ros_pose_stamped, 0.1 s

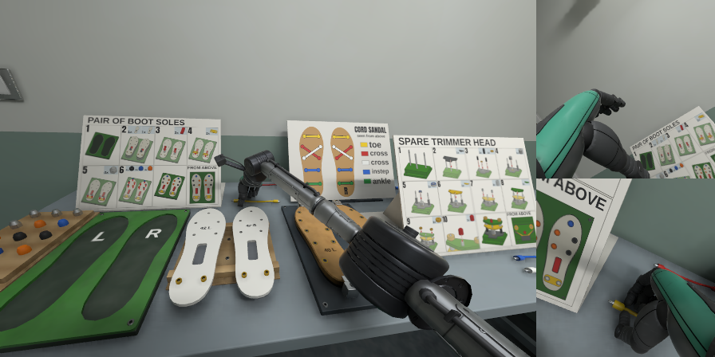R 787 -1 -4, 1 24 -97, 100 -6 0, 2, tips 17 35 106, 18 59 108, 6 44 74, -10 40 66, -22 39 59. L 474 236 454, 76 1 -66, -66 0 -76, 96, tips 15 12 123, 21 -106 124, 4 -106 125, -13 -107 122, -28 -104 102. Base. Head -8 6. Camera 235 -13 329, 91 -14 -39, -13 -99 4
right_pose: {position: {x: 0.7865, y: -0.0013, z: -0.0042}, orientation: {x: -0.722, y: -0.681, z: -0.086, w: 0.084}}
right_gripper: {position: 0.0016}
right_thumb: {thumb_x: 0.0174, thumb_y: 0.0350, thumb_z: 0.1063}
right_index: {index_x: 0.0181, index_y: 0.0592, index_z: 0.1080}
right_middle: {middle_x: 0.0063, middle_y: 0.0438, middle_z: 0.0744}
right_ring: {ring_x: -0.0100, ring_y: 0.0405, ring_z: 0.0658}
right_little: {little_x: -0.0215, little_y: 0.0390, little_z: 0.0595}
left_pose: {position: {x: 0.4743, y: 0.2358, z: 0.4536}, orientation: {x: -0.646, y: 0.641, z: -0.292, w: 0.295}}
left_gripper: {position: 0.0960}
left_thumb: {thumb_x: 0.0151, thumb_y: 0.0120, thumb_z: 0.1231}
left_index: {index_x: 0.0211, index_y: -0.1057, index_z: 0.1242}
left_middle: {middle_x: 0.0040, middle_y: -0.1062, middle_z: 0.1253}
left_ring: {ring_x: -0.0125, ring_y: -0.1069, ring_z: 0.1215}
left_little: {little_x: -0.0281, little_y: -0.1044, little_z: 0.1022}
base: {forward: 0.0000, left: 0.0000, turn_left: 0.000}
head: {pan: -0.141, tilt: 0.098}

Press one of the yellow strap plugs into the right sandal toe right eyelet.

right_pose: {position: {x: 0.7866, y: -0.0012, z: -0.0046}, orientation: {x: -0.722, y: -0.681, z: -0.086, w: 0.084}}
right_gripper: {position: 0.0002}
right_thumb: {thumb_x: 0.0173, thumb_y: 0.0358, thumb_z: 0.1064}
right_index: {index_x: 0.0191, index_y: 0.0543, index_z: 0.1080}
right_middle: {middle_x: 0.0062, middle_y: 0.0438, middle_z: 0.0749}
right_ring: {ring_x: -0.0106, ring_y: 0.0406, ring_z: 0.0659}
right_little: {little_x: -0.0211, little_y: 0.0392, little_z: 0.0602}
left_pose: {position: {x: 0.4742, y: 0.2356, z: 0.4536}, orientation: {x: -0.645, y: 0.641, z: -0.293, w: 0.294}}
base: {forward: 0.0000, left: 0.0001, turn_left: 0.000}
head: {pan: -0.140, tilt: 0.099}
